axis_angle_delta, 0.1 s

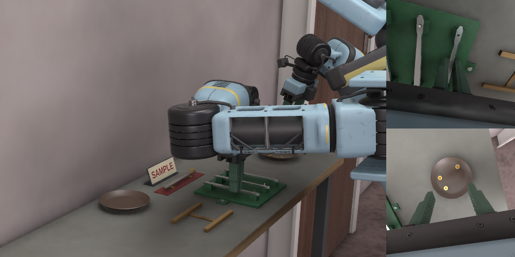R 462 -299 118, 30 -3 -95, -12 -99 -1, 60. L 446 54 32, 0 1 -100, 0 100 1, 9. Base. Camera -168 1343 570, 48 -84 -27, -87 -50 3

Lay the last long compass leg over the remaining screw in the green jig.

right position: 0.0 0.0 0.0
left position: 0.0 0.1 -0.1; gripper: 2.4
